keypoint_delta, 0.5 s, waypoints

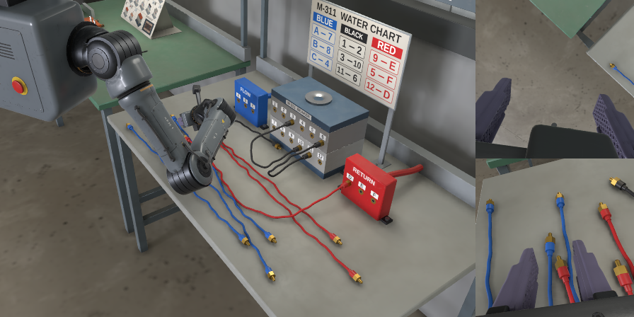R -187 885 1430, -41 57 72, 87 1 49, 40. L -654 456 1771, 0 100 0, 90 0 -44, 94. Base. Camera 1771, -1 59 80, 100 1 0

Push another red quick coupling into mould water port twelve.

R505564535482507470471507486 L499500500 B500500500
